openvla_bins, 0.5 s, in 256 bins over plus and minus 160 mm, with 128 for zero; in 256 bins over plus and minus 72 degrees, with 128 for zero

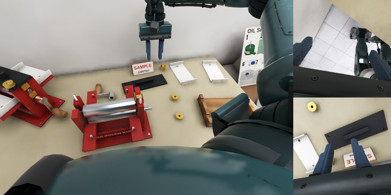R 32 -168 570, 2 75 66, -99 12 -10, 35. L -471 122 61, 0 63 78, 84 -42 34, 110. Base. Head -33 51. Camera 501, 0 -63 -78

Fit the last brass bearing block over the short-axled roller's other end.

154 119 174 123 184 200 81 128 128 128 128 128 128 255 128 128 128 128 128
